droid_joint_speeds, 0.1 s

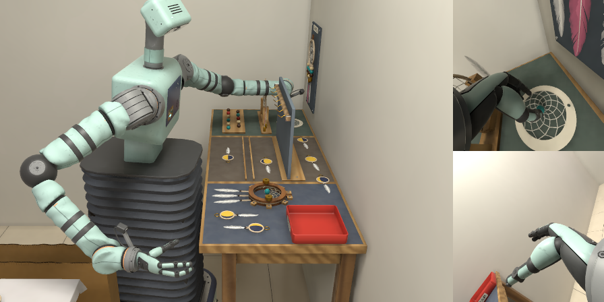R joints -50 49 7 101 29 51 91, 233 -509 84, 85 53 8, 53 -85 -5, 81, tips 13 -10 103, 18 89 104, 3 90 105. L joints 38 57 -12 50 47 -91 135, 511 678 46, 32 8 -94, 37 -93 5, 22, tips 12 -15 104, 13 -64 105, 5 -37 62. Torso joints 249. Base. Camera 462 -1386 798, -12 90 -42, 99 13 0

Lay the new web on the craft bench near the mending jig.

[0.00, 0.00, 0.00, 0.00, 0.00, 0.00, 0.00, 0.00, 0.000, 0.000, 0.000, 0.000, 0.000, 0.000, 0.000, 0.000, 0.000, 0.02, -0.05, -0.05, -0.10, -0.07, 0.11, -0.02, 0.72, 0.000, 0.000, 0.000, 0.000, 0.016, 0.000, 0.000, 0.000, 0.000, 0.000, 0.000, 0.000, 0.00]
